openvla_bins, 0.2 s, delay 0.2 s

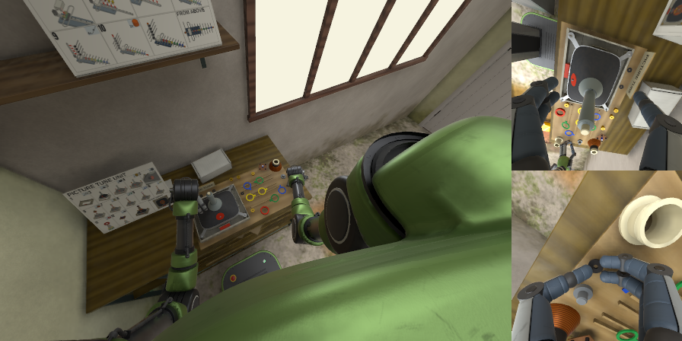R 226 75 1111, 0 52 85, -32 81 -49, 9, tips 0 -14 129, 12 13 131, -12 11 131. L -272 133 783, 0 52 85, -60 -68 42, 109, tips 0 64 146, 12 -63 147, -12 -62 147. Base. Camera 1808, 0 -52 -85

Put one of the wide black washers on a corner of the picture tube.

105 139 109 128 121 116 0 128 128 128 128 128 128 128 128 128 128 128 128 128 128 128 153 128 122 128 128 134 128 128 134 128 128 128 128
